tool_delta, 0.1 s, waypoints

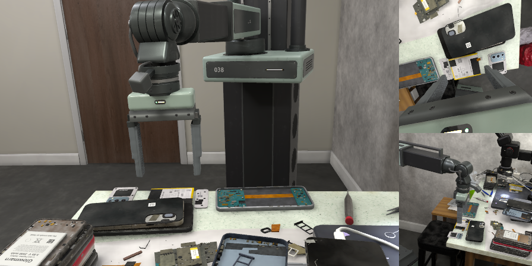R -70 243 581, 0 100 0, -100 0 5, 94. Camera 303, -2 29 96, 100 5 0

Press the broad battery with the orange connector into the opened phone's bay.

R499499504
